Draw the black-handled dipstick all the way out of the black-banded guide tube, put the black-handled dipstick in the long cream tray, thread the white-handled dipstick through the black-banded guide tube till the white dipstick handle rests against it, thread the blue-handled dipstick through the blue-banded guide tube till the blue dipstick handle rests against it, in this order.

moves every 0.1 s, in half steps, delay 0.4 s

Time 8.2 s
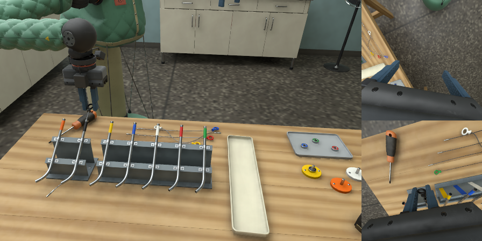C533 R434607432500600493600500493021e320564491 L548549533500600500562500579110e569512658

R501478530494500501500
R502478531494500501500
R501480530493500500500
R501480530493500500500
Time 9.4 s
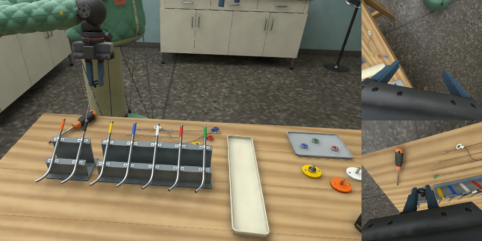C533 R435595450498597476600500493021e314559493 L548549533500600500562500578110e569512658

R502466543464500503500
R501464541464500503500
R502462538466500502500e516504493
R502462534470500501500e518502491
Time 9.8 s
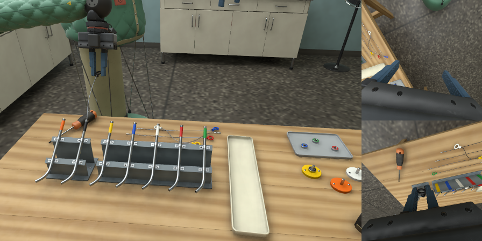C533 R435590458497591458600500493021e312558494 L548549533500600500562500579110e569512658

R501462530473500502500
R501464525478500502500
R503464524482500501500
R501466521488500500500
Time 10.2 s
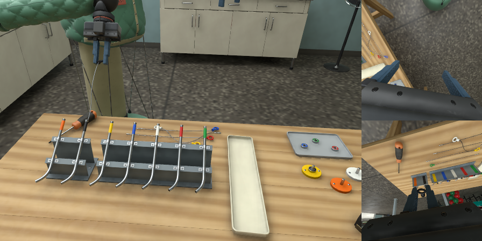C533 R436583466496577437600500493021e314558493 L548549533500600500562500578110e569512657

R499466522491500501500
R500470519494500501500
R500474519496500500500
R501478518
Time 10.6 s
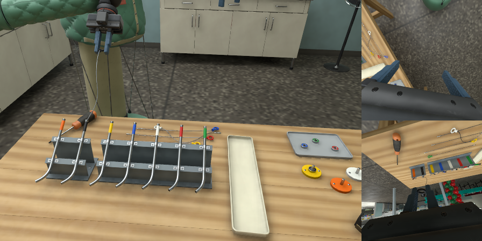C533 R437576471496567426600500494021e316558492 L548549533500600500562500578110e569512657

R500482516498500501500
R500486512
R500490507
hold
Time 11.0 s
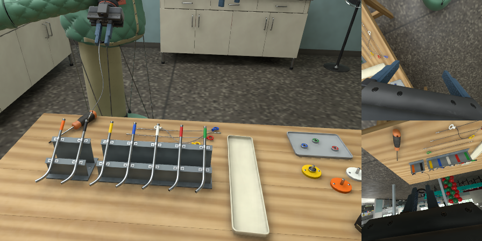C533 R436570474496564423600500494021e318559491 L548549533500600500562500578110e569512657

hold
R500496504
hold
hold
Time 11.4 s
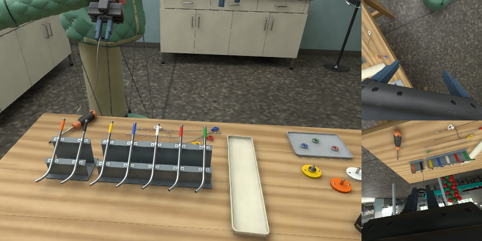C533 R437568476495564423600500494021e319559490 L548549533500600500562500578110e569512657

hold
hold
hold
hold
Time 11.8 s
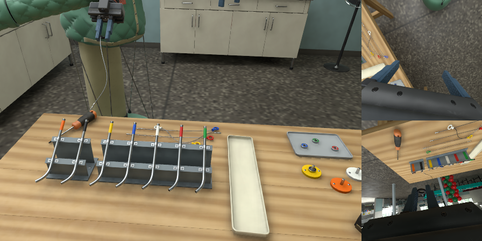C533 R437568476495564423600500494021e320559490 L548549533500600500562500578110e569512657

hold
hold
hold
hold
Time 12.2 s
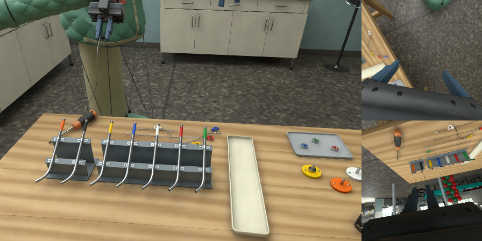C533 R437568476495564423600500494021e320559490 L548549533500600500562500578110e569512657

hold
hold
hold
hold
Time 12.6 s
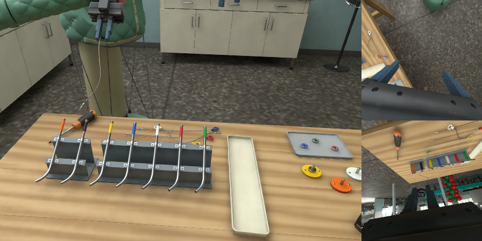C533 R437568476495564423600500494021e320559490 L548549533500600500562500578110e569512657

hold
hold
hold
hold
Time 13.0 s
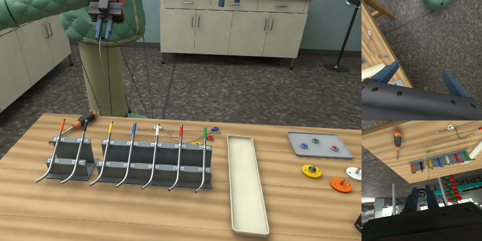C533 R437568476495564423600500494021e320559490 L548549533500600500562500578110e569512657

hold
hold
hold
hold
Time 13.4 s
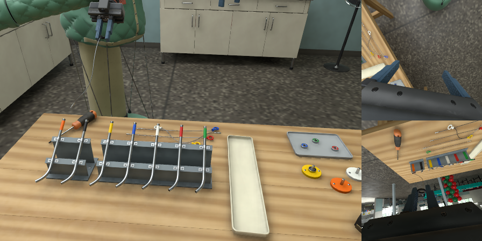C533 R437568476495564423600500494021e320559490 L548549533500600500562500578110e569512657

hold
hold
hold
hold
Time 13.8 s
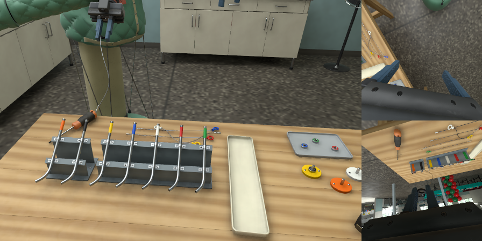C533 R437568476495564423600500494021e320559490 L548549533500600500562500578110e569512657

hold
hold
hold
hold
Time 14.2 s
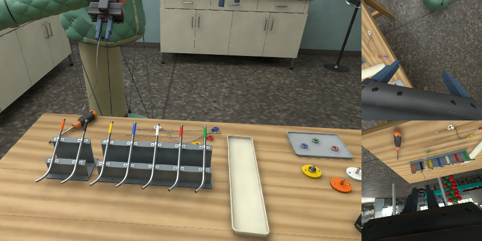C533 R437568476495564423600500494021e320559490 L548549533500600500562500578110e569512657

hold
hold
hold
hold
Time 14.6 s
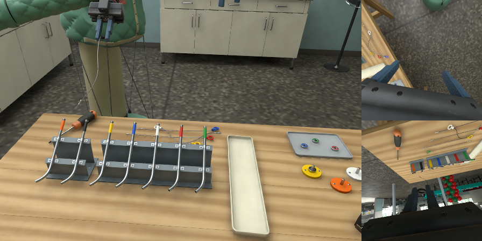C533 R437568476495564423600500494021e320559490 L548549533500600500562500578110e569512657

hold
R504494500
R511490498
R520484495
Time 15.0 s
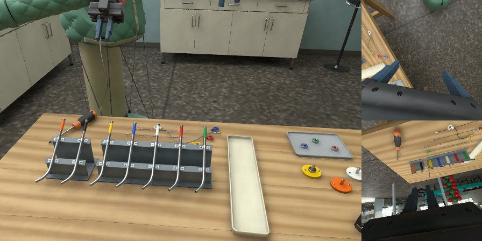C533 R437568476495564423600500494021e320559490 L548549533500600500562500578110e569512657

R532480491e539504484
R543476486e549490480
R550472482e558480480
R562470479499502498500e567482476
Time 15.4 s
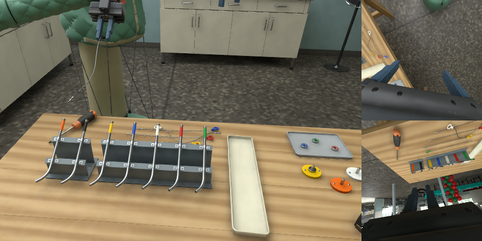C533 R438568475495564423600500494021e322560489 L548549533500600500562500579110e569512657

R569470475e577482477
R582470470e593490477
R591472465e602496479
R597476463500500500500e605500482
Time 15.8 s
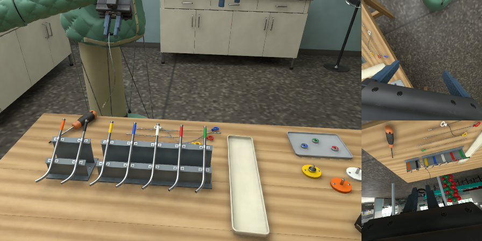C533 R448563471495564423600500493021e334556485 L548549533500600500562500578110e569512657

R595480464e601500486
R597488463497500499500e606506490
R600492461e601506494
R600498461497500499500e606506498
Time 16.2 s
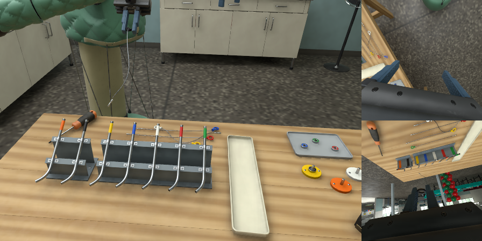C533 R466558463494564423600500492021e353554480 L548549533500600500562500578110e569512657

R599500462e603502501
R599504462500500500500
R600500461
R597508463499502498500
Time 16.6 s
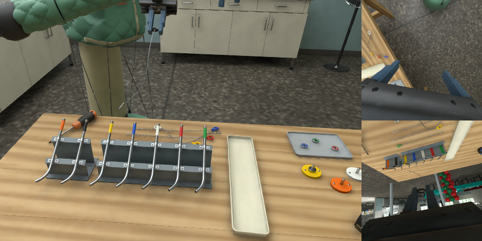C533 R487556454493564423600500491021e373553478 L548549533500600500562500579110e569512658

R592512464e598504516
R590518463e590502519
R582522463
R576532464
